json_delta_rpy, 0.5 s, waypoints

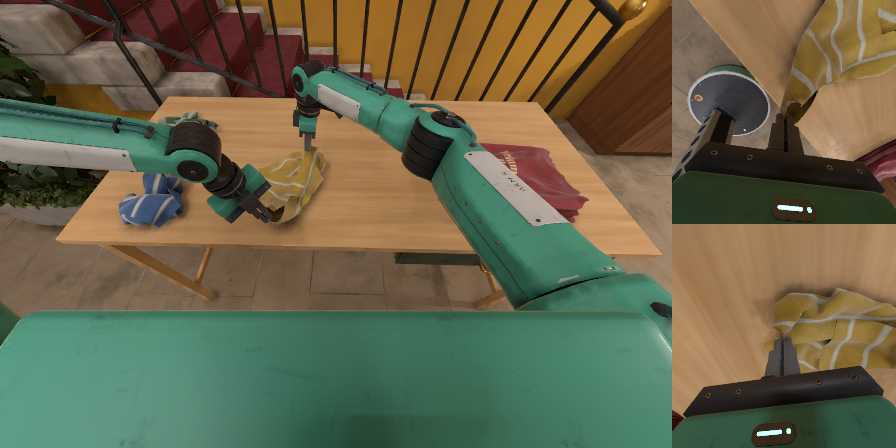R 742 96 892, 0 13 -99, -100 0 0, 2. L 426 170 942, 8 -26 -96, 69 -68 24, 2. Base. Head 0 57. Camera 125 2 1382, 54 0 -84, 0 -100 0

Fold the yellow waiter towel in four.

{"right": {"position": {"x": -2.8, "y": -16.4, "z": 30.6}, "rotation": {"roll": 0.0, "pitch": 0.2, "yaw": 0.1}, "grip": 0.00}, "left": {"position": {"x": 0.0, "y": 0.0, "z": -0.2}, "rotation": {"roll": 0.1, "pitch": 0.1, "yaw": 0.0}}, "base": {"forward": 0.0, "left": 0.1, "turn_left": 0.0}, "head": {"pan": 0.0, "tilt": -0.1}}
